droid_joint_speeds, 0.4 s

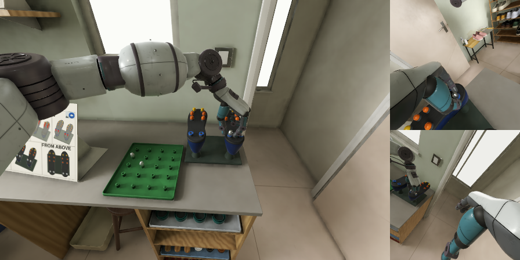R joints 105 82 -17 124 -84 109 -142, 468 -432 470, 0 0 -100, 100 0 0, 119, tips 21 -14 152, 30 130 154, 6 130 155. L joints 129 24 -95 87 124 -63 -50, 710 -105 171, -1 1 -100, 28 96 1, 9, tips 21 -37 153, 25 -77 154, 9 -55 93. Torso joints 369. Base. Head 3 36. Camera 243 6 514, 81 4 -59, 5 -100 0

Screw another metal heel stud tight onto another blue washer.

[0.00, 0.00, 0.00, 0.00, -0.01, 0.00, 0.00, 0.00, 0.000, 0.000, 0.000, 0.000, 0.000, 0.000, 0.000, 0.000, 0.000, 0.45, 0.11, -0.55, 0.47, -0.67, 0.82, 1.74, 0.91, 0.000, 0.000, 0.000, -0.005, -0.003, 0.001, 0.000, 0.000, 0.000, 0.000, 0.000, 0.000, 0.000, 0.00, 0.00]
